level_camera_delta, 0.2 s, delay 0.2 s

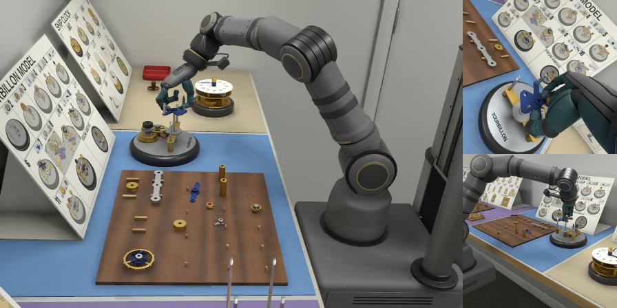R -101 520 1165, 4 99 -11, -93 0 -36, 14, tips 14 21 90, 14 59 92, 6 37 55. Base. Camera 1477, 3 47 88, 100 -6 0

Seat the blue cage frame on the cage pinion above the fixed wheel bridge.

R500504500500500500486t500504499i500496498m500500500 B500500500
